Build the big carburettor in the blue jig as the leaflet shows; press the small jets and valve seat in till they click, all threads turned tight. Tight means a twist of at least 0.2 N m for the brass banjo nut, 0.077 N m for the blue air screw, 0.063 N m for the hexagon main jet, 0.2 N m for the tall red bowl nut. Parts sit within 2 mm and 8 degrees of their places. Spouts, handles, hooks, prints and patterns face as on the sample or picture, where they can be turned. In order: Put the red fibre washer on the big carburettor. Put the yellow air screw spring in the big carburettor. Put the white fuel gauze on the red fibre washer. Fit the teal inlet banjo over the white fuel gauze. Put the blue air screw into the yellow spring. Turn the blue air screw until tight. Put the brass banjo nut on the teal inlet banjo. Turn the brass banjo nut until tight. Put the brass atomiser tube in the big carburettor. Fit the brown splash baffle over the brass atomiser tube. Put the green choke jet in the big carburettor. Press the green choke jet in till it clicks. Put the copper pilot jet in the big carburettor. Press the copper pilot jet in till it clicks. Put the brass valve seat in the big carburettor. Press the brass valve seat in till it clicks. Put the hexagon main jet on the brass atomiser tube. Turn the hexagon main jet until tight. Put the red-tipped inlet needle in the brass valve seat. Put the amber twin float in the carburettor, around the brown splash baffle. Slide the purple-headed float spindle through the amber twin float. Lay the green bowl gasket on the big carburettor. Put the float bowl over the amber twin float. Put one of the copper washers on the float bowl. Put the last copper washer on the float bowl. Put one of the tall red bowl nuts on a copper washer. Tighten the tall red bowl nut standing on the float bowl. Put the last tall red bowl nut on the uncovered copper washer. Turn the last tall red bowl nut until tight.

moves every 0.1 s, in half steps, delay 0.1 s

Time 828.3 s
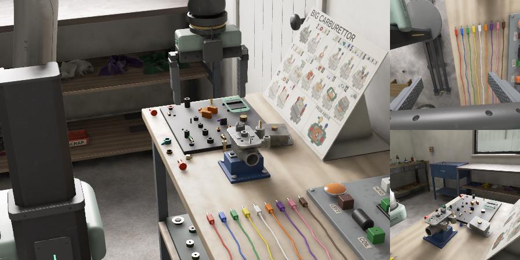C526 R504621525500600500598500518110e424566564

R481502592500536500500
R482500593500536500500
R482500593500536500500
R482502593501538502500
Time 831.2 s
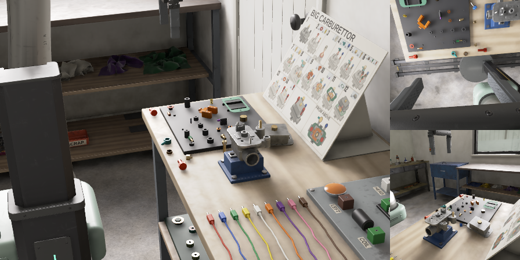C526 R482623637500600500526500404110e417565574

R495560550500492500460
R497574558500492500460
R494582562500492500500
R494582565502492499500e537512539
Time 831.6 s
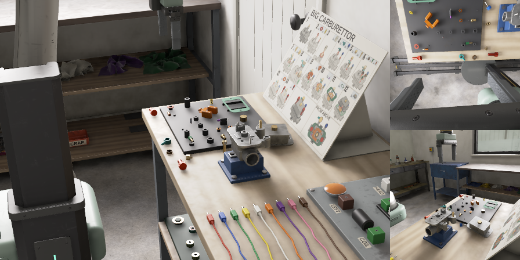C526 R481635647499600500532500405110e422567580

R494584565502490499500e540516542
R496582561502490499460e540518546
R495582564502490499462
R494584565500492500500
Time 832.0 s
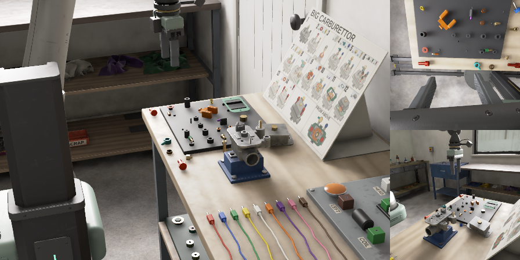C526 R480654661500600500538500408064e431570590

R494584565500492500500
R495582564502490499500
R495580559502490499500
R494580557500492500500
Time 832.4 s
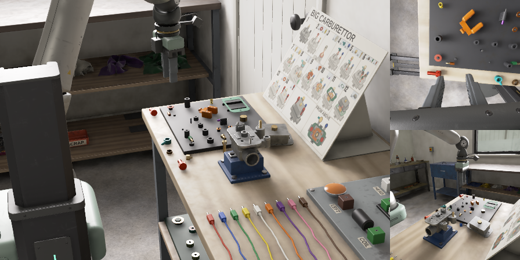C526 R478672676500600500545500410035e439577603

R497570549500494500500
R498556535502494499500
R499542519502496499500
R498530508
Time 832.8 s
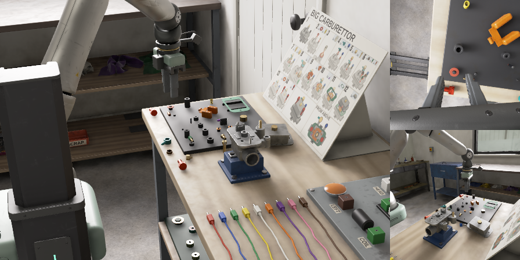C526 R478688686500600500549500413035e444585615

R499518503
hold
hold
R500500500
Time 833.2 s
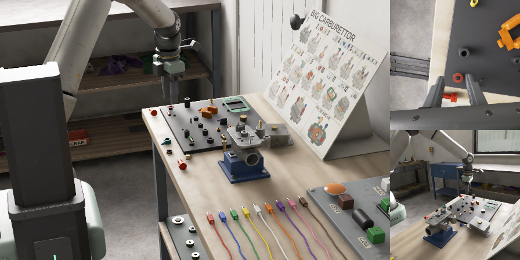C526 R477692687500600500550500413035e445587617

R499506494500498500500
R498512488
R497516490
R498516496
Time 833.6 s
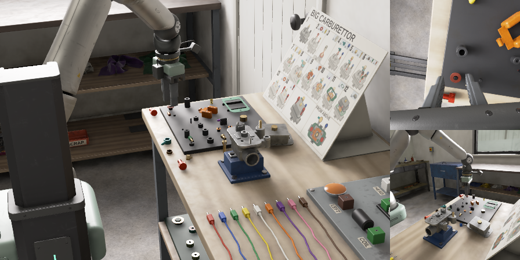C526 R477694686500600500551500414035e445587616

R500514500
R500510500
R500506500
hold
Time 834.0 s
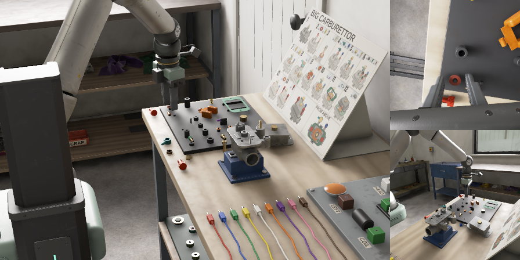C526 R477697686500600500551500414035e445587617

R500500500500500500497
R500500500500500500496
R500500500500500500497
hold
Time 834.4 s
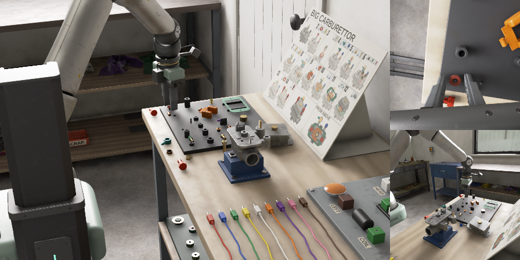C526 R477697686500600500551500414029e445587617

R500500500500500500497
hold
R500500500500500500497
hold
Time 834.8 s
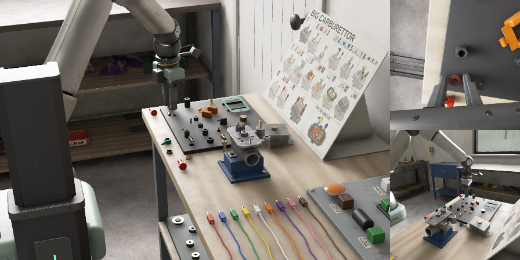C526 R477697686500600500551500414023e445587617

R500500500500500500497
hold
R500500500500500500497
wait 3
R500490500
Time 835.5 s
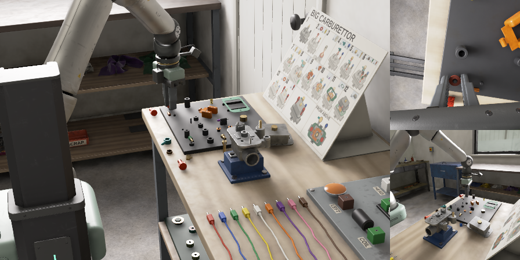C526 R477697686500600500551500414019e445587617

R501480497
R509472486
R522470473
R539470450e510480459
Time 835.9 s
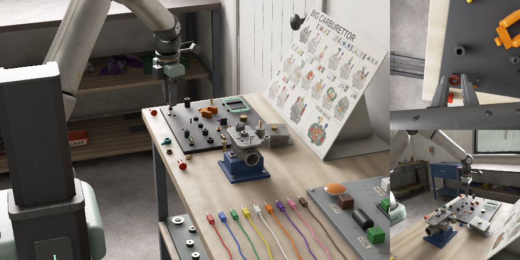C526 R478693684500600500551500414019e445586615

R552468432
R560470421
R561472418
R564474416
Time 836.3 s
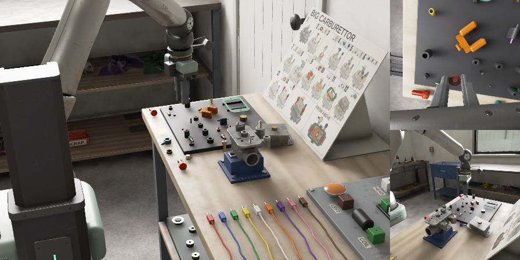C526 R488686671500600500551500414019e446581605

R564472416
R561474415
R561472415
R564472416
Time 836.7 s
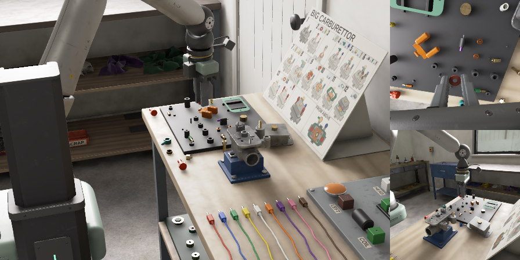C526 R502680652500600500551500414019e447577595

R562472417
R562474417
R564474416e515500465
R562474417
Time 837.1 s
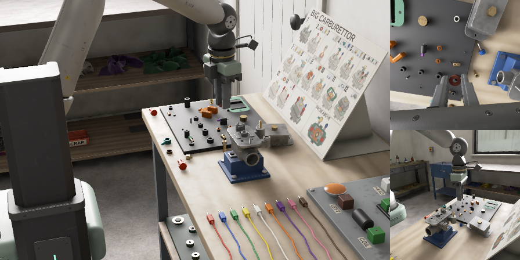C526 R516674634500600500551500414019e448576588

R562474417
R559478423
R551484430
R540494447
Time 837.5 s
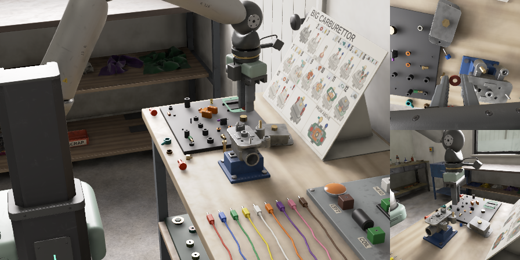C526 R529669616500600500551500414019e452576582

R528502463
R515510481
R505514493
R500512500
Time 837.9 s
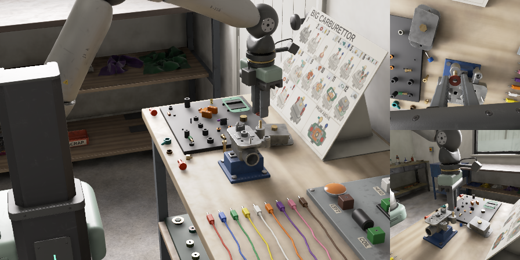C526 R536669607500600500551500414019e456578579

hold
hold
hold
R501504502
R500510500
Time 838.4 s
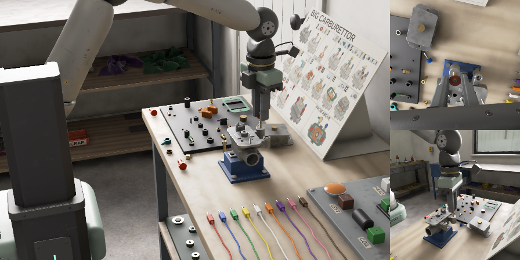C526 R536670607500600500551500414019e456578580

R500510500
R500506500
R500506500
R500506500
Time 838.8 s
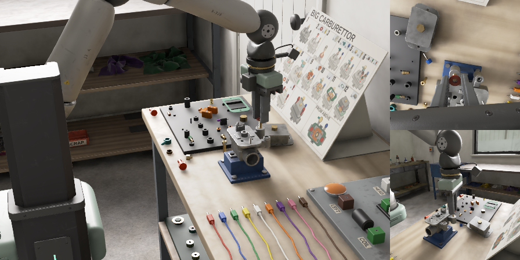C526 R536672607500600500551500414019e457578580

R500506500
hold
R500502500
hold
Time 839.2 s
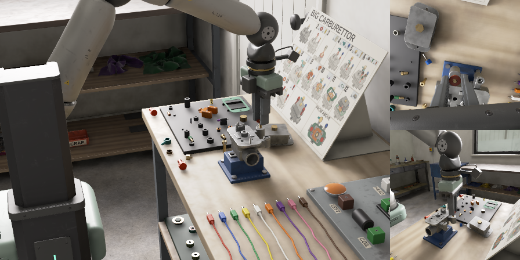C526 R536673607500600500551500414019e457579580

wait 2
R500504500
R500508500
R500510500
R500512500
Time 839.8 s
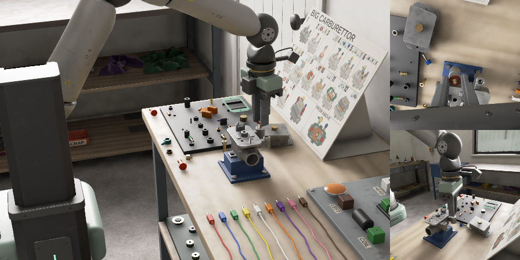C526 R536674607500600500551500414019e458579580

R500512500
R500508500
R500504500
R500504500
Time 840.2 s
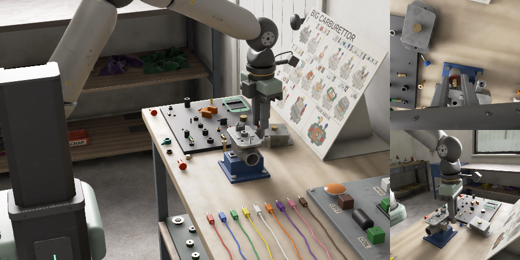C526 R536676607500600500551500414019e458579580

hold
R500500500500500500507
hold
R500498500
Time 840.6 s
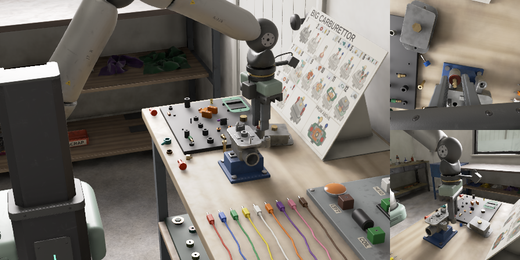C526 R536677607500600500551500414026e458579580

hold
hold
hold
R498486501
R497468504500502500500
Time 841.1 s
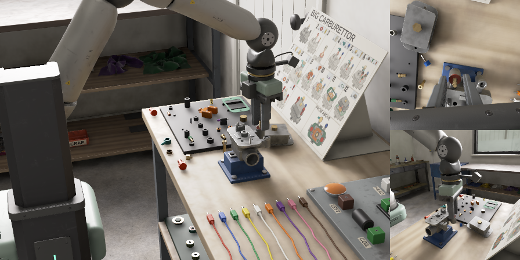C526 R536676607500600500551500414026e458579580

R493454517500504500500
R490450537500506500496
R480468565500506500500
R471494590500506500500e494500523
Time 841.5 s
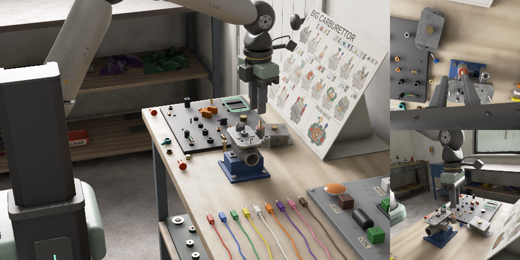C526 R534666613500600500548500412022e455577581

R466516602500508500500
R467526599500508500500
R467530599500508500500
R468528601500508500500
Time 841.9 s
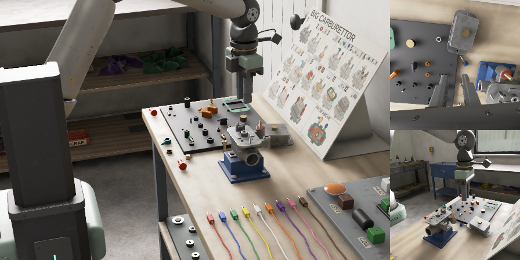C526 R527670634500600500543500410022e455579588

R468530601500508500500
R467530599500508500500
R467530599502508499500
R468530598502508499500
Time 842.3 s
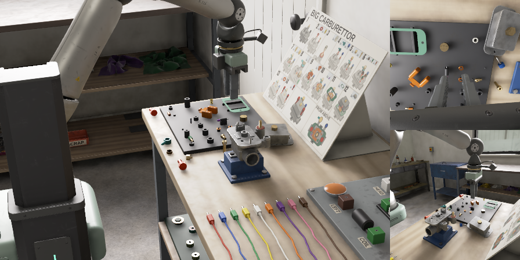C526 R519677656500600499537499407022e456583600

R468530598501508502500e510536553
R467530599501508502500e510540553
R467532597500508500500
R469532591502508499500
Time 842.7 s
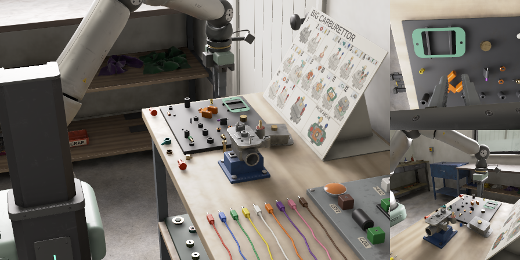C526 R512683678500600500531500405022e458591612

R476530574502506499500
R482526552500504500500
R491526530
R497524511502502499500
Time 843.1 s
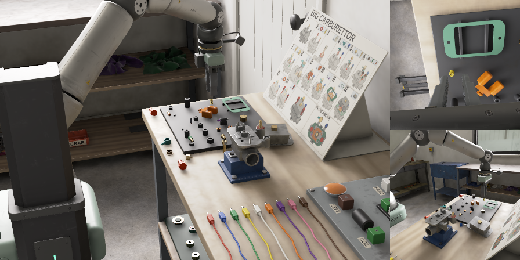C526 R507690693500600499527500404022e458600623

R499514503
R500504500
hold
hold
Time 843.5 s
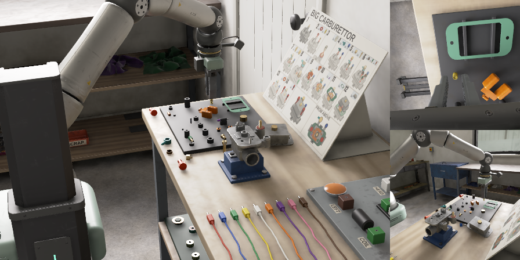C526 R507692693500600500526500403022e458601624

R500510500
R500520500
R500520500
R500512500
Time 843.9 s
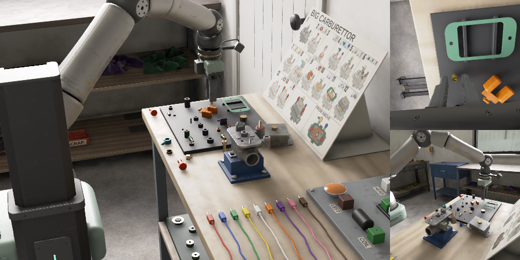C526 R507695693500600500526500403022e458602625

R500506500
hold
hold
R500500500498500501497
hold
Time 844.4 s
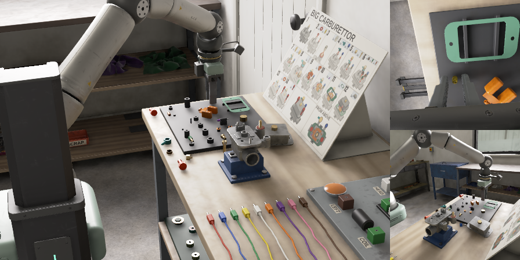C526 R507696693500600500526500403022e459603625

R500500500500500500497
hold
R500500500500500500497
hold
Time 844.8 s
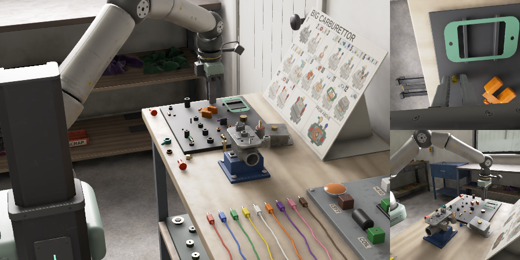C526 R507696693500600500526500403017e459603625

R500500500500500500497
hold
R500500500500500500497
hold
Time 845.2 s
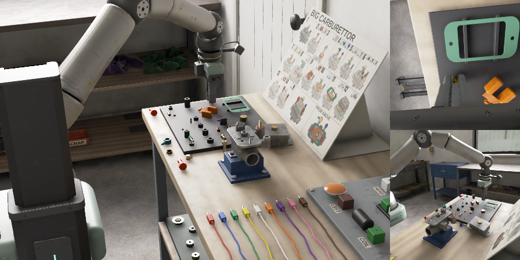C526 R507696693500600500526500403011e459603625

hold
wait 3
R500488500
R501476497
R505466488
